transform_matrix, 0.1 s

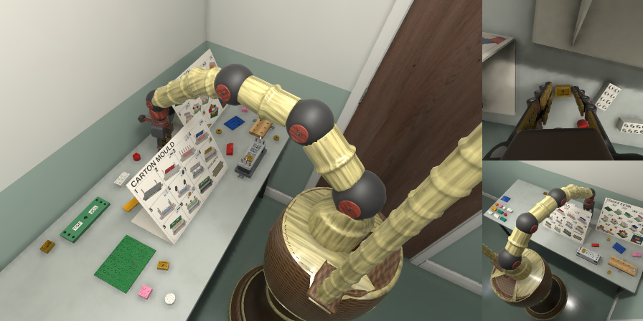R 789 -20 33, 0 0 -100, -41 91 0, 45. Base. Camera 99 542 993, 31 -58 -75, -81 -58 11
matrix: -0.913 -0.408 -0.003 0.789 -0.408 0.913 -0.001 -0.020 0.004 0.000 -1.000 0.033; gripper: 0.045
base: 0.000 0.000 0.000

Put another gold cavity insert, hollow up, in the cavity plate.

matrix: -0.913 -0.408 -0.002 0.790 -0.408 0.913 0.002 -0.020 0.001 0.002 -1.000 0.033; gripper: 0.007
